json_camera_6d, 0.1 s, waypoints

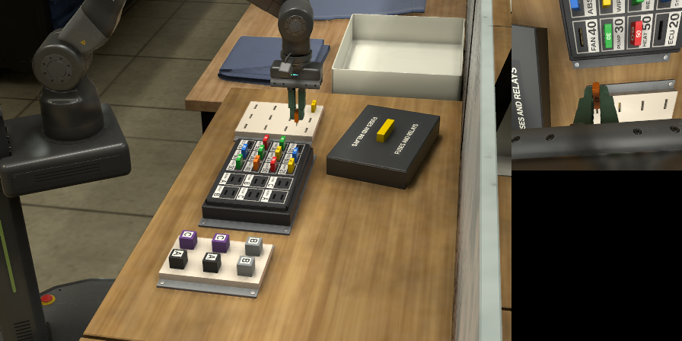R 95 -130 1945, 4 87 50, -98 -8 21, 8. Base. Camera 963, -4 -87 -50
{"arm": {"position": [0.095, -0.130, 1.945], "rotation": [-0.218, 0.495, -0.841, -0.975, -0.078, 0.207], "gripper": 0.008}, "base": [0.000, 0.000, 0.000]}

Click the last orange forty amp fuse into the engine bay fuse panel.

{"arm": {"position": [0.097, -0.083, 1.891], "rotation": [-0.221, 0.491, -0.843, -0.974, -0.067, 0.216], "gripper": 0.000}, "base": [0.000, 0.000, 0.000]}
